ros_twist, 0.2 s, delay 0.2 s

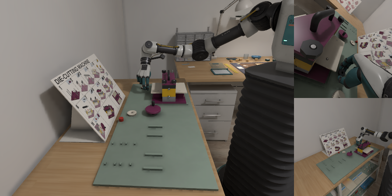R 475 -520 44, 0 -1 -100, 60 80 0, 17, tips 15 31 124, 24 62 125, 7 63 125, -10 40 60, -21 39 54. Base. Camera 883 386 455, -37 -82 -44, -90 43 -4

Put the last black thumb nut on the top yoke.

twist: {linear: {x: -0.002, y: 0.125, z: 0.136}, angular: {x: 0.00, y: 0.01, z: -0.66}}
gripper: {position: 0.001}
thumb: {thumb_x: 0.002, thumb_y: 0.005, thumb_z: -0.002}
index: {index_x: 0.001, index_y: -0.007, index_z: 0.000}
middle: {middle_x: 0.000, middle_y: 0.000, middle_z: 0.000}
ring: {ring_x: 0.001, ring_y: 0.004, ring_z: -0.006}
little: {little_x: -0.002, little_y: 0.005, little_z: -0.008}
cmd_vel: {linear: {x: 0.000, y: 0.000}, angular: {z: 0.00}}
